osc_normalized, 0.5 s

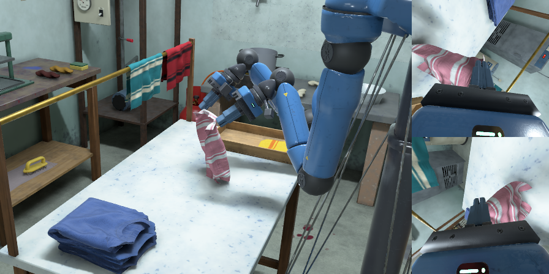R 549 -42 230, 52 44 -74, -59 -45 -68, 2. L 423 113 254, 68 43 -59, 40 45 80, 1. Base. Camera -29 1349 759, 35 -85 -39, -92 -39 5

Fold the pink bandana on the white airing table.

[0.174, 0.124, 0.325, 0.098, -0.126, -0.002, 1.00, 0.145, 0.160, 0.324, 0.155, -0.104, 0.026, 0.99, 0.000, 0.000, 0.000]
